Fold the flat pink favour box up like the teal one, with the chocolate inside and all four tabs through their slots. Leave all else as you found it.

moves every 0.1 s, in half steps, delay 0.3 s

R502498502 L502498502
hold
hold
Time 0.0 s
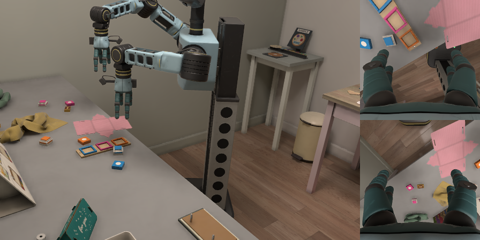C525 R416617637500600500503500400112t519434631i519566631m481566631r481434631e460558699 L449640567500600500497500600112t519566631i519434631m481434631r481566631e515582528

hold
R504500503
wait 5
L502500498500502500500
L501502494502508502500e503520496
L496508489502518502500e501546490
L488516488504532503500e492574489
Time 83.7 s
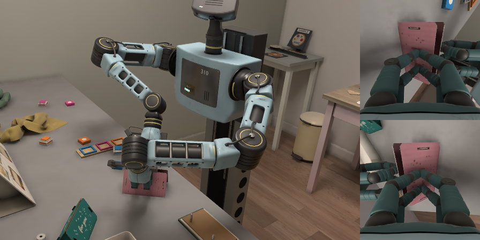C525 R478661494494578438508562578000t519495630i519507632m481508632r481496630e431587577 L477660479507578562509437577000t519505630i519493632m481494632r481506629e549618459

Rt500504499i500489495m500489495r500508497 L500500502502500500500m500505498
R500500500494500501500t500508496i500483491m500483491r500514493 L501502506506500499500
R500502498490500501500t500509496 L501504508510500499500t500496498i500508496m500507497r500495498
R501504496490500501500i500483491m500483491r500514493 L501504510508500499500t500492496i500514493m500513493r500489495
R499504494 L502502510t500489495i500518491m500516491r500486493
R499502494 L502502510r500486494
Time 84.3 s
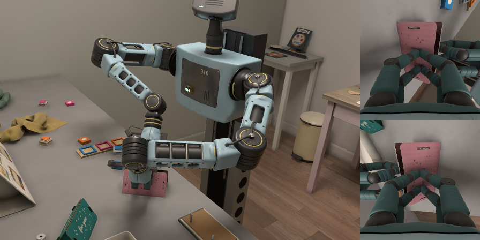C525 R478661494493576436508565576000t519495629i519506631m481507631r481496629e431589578 L477660479507576565508435575000t519505630i519493631m481495631r481508630e548619460

R501502496t500509497i500482491m500482491 Lt500490496m500516492
R501502496r500514494 L501502506i500518491
L501502506
Lt500490496i500519491r500486494
Lm500517491
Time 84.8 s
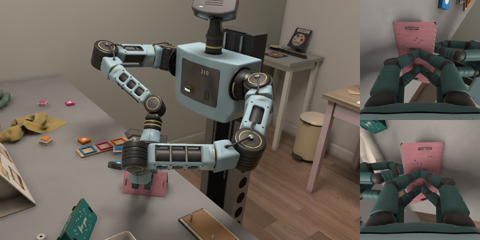C525 R478661493493575434508567574000t519496629i519506632m481507631r481496629e431590577 L477661481507575566508433574000t519504630i519493631m481495631r481506629e549619460

hold
Li500520490
hold
R500502500t500507497m500482491r500513494e503492496 L501502504t500491496i500519490r500487494
R501496508504500501500t500500499i500491494m500491494r500504497e502482500 L501498496496500499500t500499498i500510494m500508495r500495497
R501488520510500499500t500486502i500508499m500508499r500488501e504474503 L498490484490500501500t500514501i500493499m500491500r500511501
R504470539518500499500t500479501i500520499m500519499r500477501 L497472465482500501500t500522501i500481499m500479500r500521501
R508452558527500498500t500479501i500522500m500520500r500477501 L495450449473500502500t500521501i500479500m500478500r500521501
R510432570531500497500t500487500 L495430437469500503500t500514500m500483500r500515501
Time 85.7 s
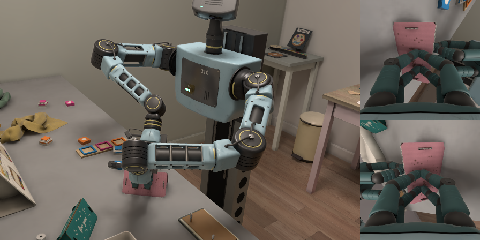C525 R478661494493576435508565576000t519493630i519506631m481508631r481495630e431588578 L477660479507576565508435576000t519507630i519493631m481494631r481507630e548619460

R509418572533498497500r500492500 L494416434467500503500t500506500
R509422564529498496500 L494420443471500504500
R506436552523500497500i500501500 L495436455477500503500
R505462531514500498500 L498462473
R502482514
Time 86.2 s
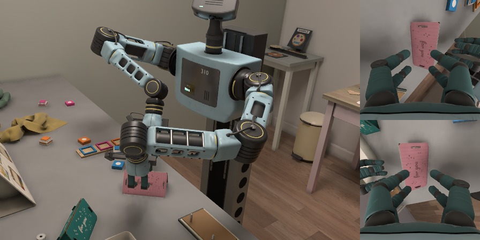C525 R480647507495588452509548587040t519472631i519528631m481527631r481472631e431574585 L476646466505588547509453588039t519528631i519473631m481472631r481527631e547608458

hold
hold
hold
hold
hold
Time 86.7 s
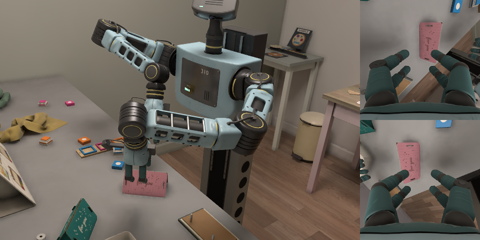C525 R480642511496591458509542590040t519472631i519528631m481528631r481472631e431572588 L475642462504590542510457590039t519528631i519472631m481472631r481528631e546605458

hold
hold
hold
hold
hold
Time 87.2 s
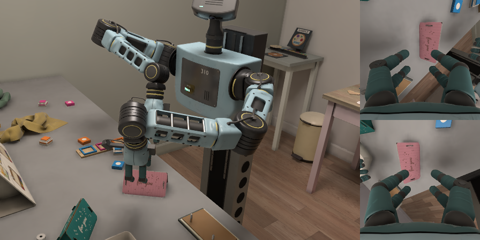C525 R480642511496591458509542590040t519472631i519528631m481528631r481472631e431572587 L475642462504590542510457590039t519528631i519472631m481472631r481528631e546605458

hold
hold
hold
hold
hold
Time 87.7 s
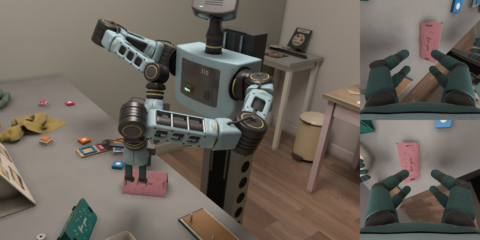C525 R480642511496591458509542590040t519472631i519528631m481528631r481472631e431572587 L475642462504590542510457590039t519528631i519472631m481472631r481528631e546605458

done
